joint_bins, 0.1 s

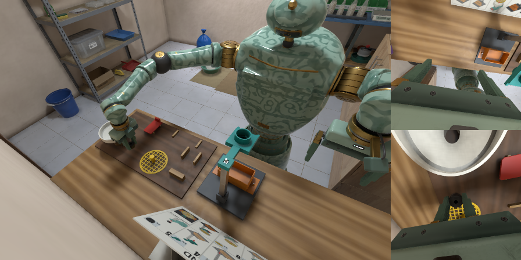R joints 112 45 -111 57 -105 94 65, 639 -424 82, 0 0 -100, -99 -11 0, 29. L joints 149 51 -112 105 159 -119 91, 480 264 301, 0 0 -100, 0 -100 0, 110. Torso joints 195. Base. Camera 869 161 719, -52 -45 -72, -60 80 -7

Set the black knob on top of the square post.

137 126 123 140 131 129 130 48 128 128 128 128 129 128 128 255 127 128 128 128
